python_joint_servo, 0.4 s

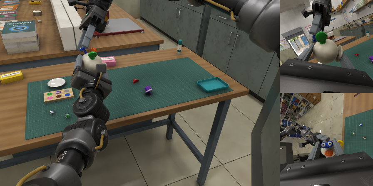R joints 107 31 -128 42 -61 82 -113, 650 -312 285, -7 78 -62, 75 -37 -56, 40. L joints 64 -11 -96 63 26 -11 -150, 614 -298 229, 53 -83 14, -64 -51 -57, 80. Torso joints 724. Camera 227 229 552, 31 -77 -56, -92 -39 2
right.servo_j([1.870, 0.535, -2.232, 0.732, -1.067, 1.438, -1.967])
right.gripper.move(0.040)
left.servo_j([1.119, -0.189, -1.682, 1.098, 0.462, -0.191, -2.610])
left.gripper.move(0.080)
torso.move(0.724)

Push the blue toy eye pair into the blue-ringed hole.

right.servo_j([1.854, 0.563, -2.168, 0.773, -1.109, 1.375, -1.993])
right.gripper.move(0.031)
left.gripper.move(0.070)
